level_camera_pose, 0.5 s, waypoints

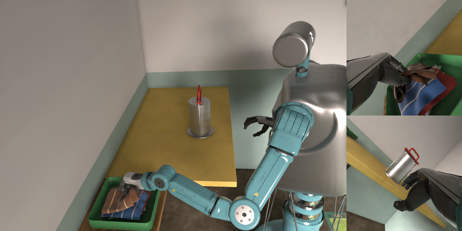R 345 842 1292, -63 74 24, -70 -67 26, 49, tips 15 15 124, 21 79 125, 4 79 125. L -235 790 833, -36 92 16, 84 40 -38, 0, tips 15 -39 126, 24 -53 126, 4 -53 127. Base. Camera 865, -4 48 87, 100 8 0
R586710573437574524430433526049t500500500i500500500m500500500 L441697458464592516584540462000t500500500i500500500m500500500 B500500500

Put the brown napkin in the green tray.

R586711573437574523430433526049 L444698457464592516584540462000t501478492i496513494m500508496
